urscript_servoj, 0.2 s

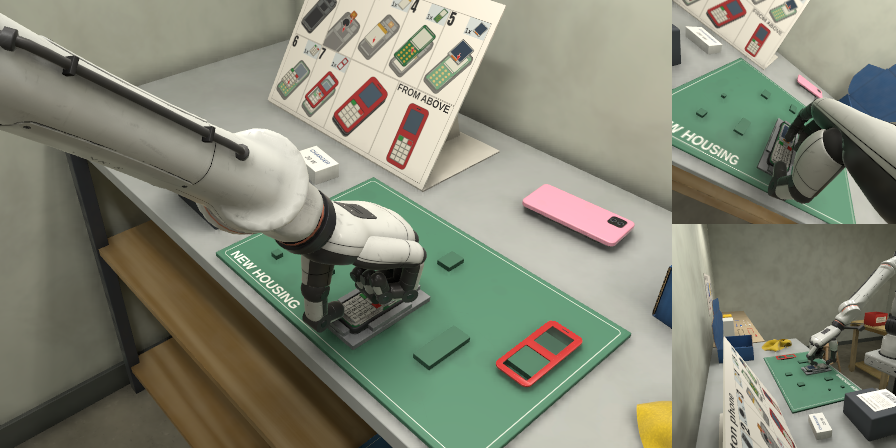R joints 6 0 132 -22 10 20, 578 -43 29, 5 -1 -100, 98 -18 5, 25, tips 24 34 155, 24 99 156, 9 62 103, -14 57 91, -30 55 81. Torso joints 386. Camera 104 -418 602, 61 53 -60, 65 -76 -1
servoj([0.1036, 0.0036, 2.3012, -0.3839, 0.1739, 0.3567])
rq_move(208)
set_thumb([0.024, 0.034, 0.155])
set_index([0.024, 0.099, 0.156])
set_middle([0.009, 0.062, 0.103])
set_ring([-0.014, 0.057, 0.091])
set_little([-0.030, 0.055, 0.081])
set_torso([0.386])

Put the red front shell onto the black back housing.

servoj([0.0894, -0.0037, 2.2832, -0.5595, 0.2377, 0.5529])
rq_move(204)
set_thumb([0.023, 0.033, 0.155])
set_index([0.023, 0.101, 0.156])
set_middle([0.009, 0.062, 0.105])
set_ring([-0.015, 0.057, 0.093])
set_little([-0.030, 0.055, 0.083])
